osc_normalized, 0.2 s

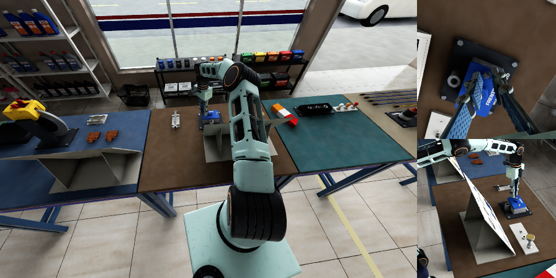R 690 -62 84, -1 1 -100, 89 46 0, 19. Camera -9 114 726, 58 -17 -79, -29 -96 0

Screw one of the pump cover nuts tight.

[0.001, -0.002, -0.006, 0.008, -0.009, 0.709, 0.72]
